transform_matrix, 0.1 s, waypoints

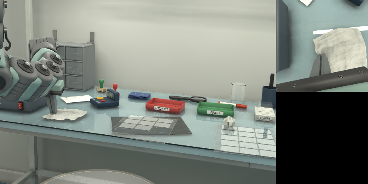R 707 140 16, 34 4 -94, 12 -99 0, 2. Base. Camera -600 -584 455, 94 26 -23, 27 -96 4
matrix: 0.933 0.116 0.340 0.707 0.107 -0.993 0.044 0.140 0.343 -0.004 -0.939 0.016; gripper: 0.002
base: 0.000 0.000 0.000

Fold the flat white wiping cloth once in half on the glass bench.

matrix: 0.930 0.124 0.347 0.706 0.115 -0.992 0.048 0.140 0.350 -0.005 -0.937 0.017; gripper: 0.000
base: 0.000 0.001 0.000
